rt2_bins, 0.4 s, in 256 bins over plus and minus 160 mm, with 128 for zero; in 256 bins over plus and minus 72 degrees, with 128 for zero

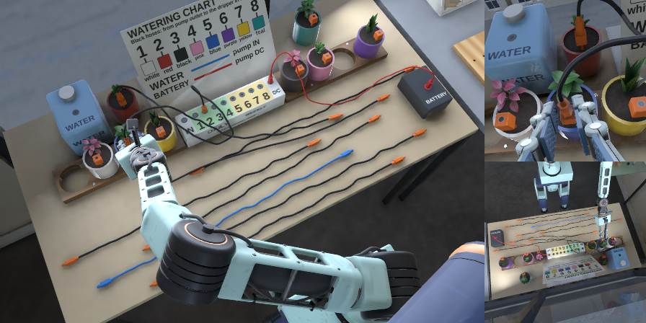R 639 309 155, 70 10 -70, 14 -99 0, 21. Base. Camera 47 269 1200, 36 -18 -92, -45 -89 -1

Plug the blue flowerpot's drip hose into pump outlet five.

0 121 127 150 128 128 128 217 128 128 128
